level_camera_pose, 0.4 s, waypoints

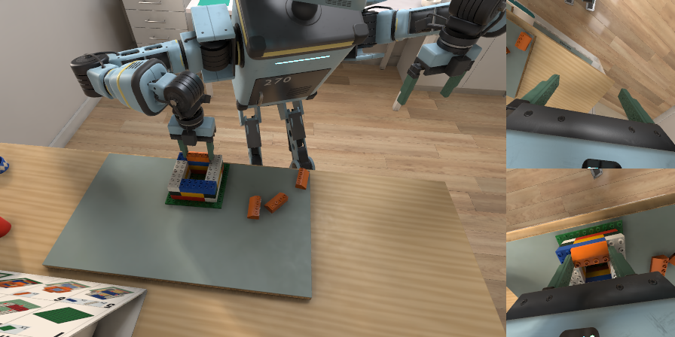R -158 582 531, 0 100 -1, 99 0 -10, 62. L 412 404 559, 0 100 0, 97 0 24, 110. Base. Camera 683, 0 77 63, 100 0 0
R461646383500600499599500490062 L603601390500600500597500524110 B500500500

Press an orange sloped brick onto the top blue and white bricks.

R461646383500600500599500490073
